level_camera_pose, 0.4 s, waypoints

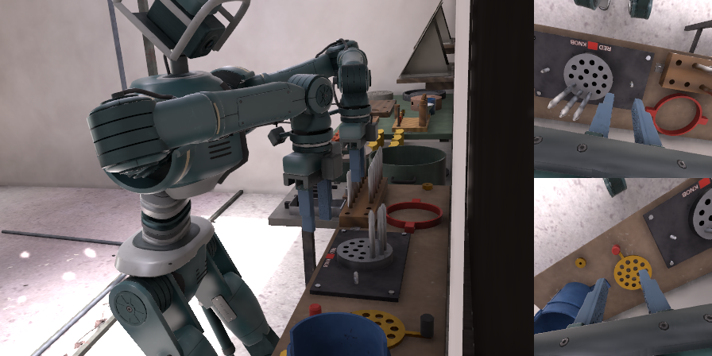R 56 340 832, 1 100 0, 59 0 81, 44. L 171 363 1128, 1 100 0, 37 -1 93, 26. Base. Camera 540, -3 30 95, 100 8 0
R514585458501600500559500581044 L543591532501600500537499593026 B500500500

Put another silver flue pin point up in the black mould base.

L543594571501600501544499590026
